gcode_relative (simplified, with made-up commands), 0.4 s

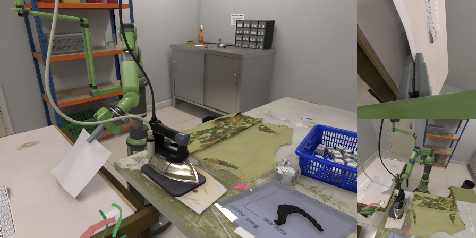R 375 -427 841, -1 -82 -57, 0 -57 82, 1. Camera 1230 -696 1281, -72 58 -38, 64 77 -1

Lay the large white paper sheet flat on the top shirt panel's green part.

G91 G1 X-1.8 Y0.2 Z25.1 A1.5 B0.0 C0.0 S0.0
